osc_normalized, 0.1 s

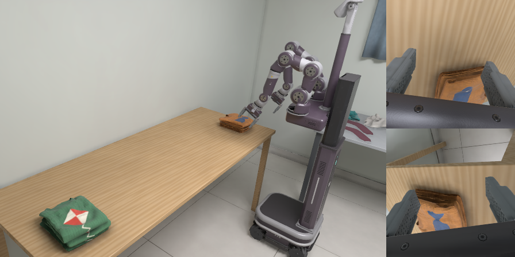R 378 -187 162, 47 1 -88, -88 0 -47, 94. L 380 212 162, 47 4 -88, 88 -1 47, 94. Base. Camera -425 1963 920, 53 -75 -41, -80 -60 7

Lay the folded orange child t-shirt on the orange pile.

done
